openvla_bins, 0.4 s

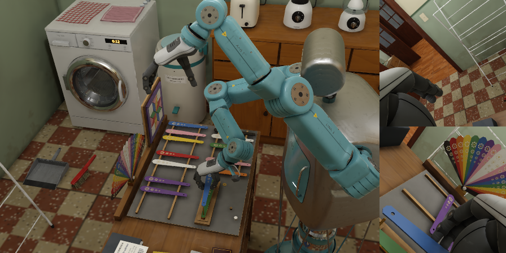R 64 217 1502, 1 74 67, -98 -13 17, 18, tips 15 30 124, 24 62 125, 7 63 125. L -48 -108 1064, 4 77 63, 99 -11 7, 96, tips 15 12 123, 21 -106 124, 4 -106 125. Base. Camera 1225, -4 -77 -63

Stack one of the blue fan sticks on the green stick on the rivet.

128 129 127 128 128 128 9 128 128 128 128 128 128 128 128 128 128 128 128 128 128 128 255 128 128 128 128 128 128 128 128 128 128 128 128
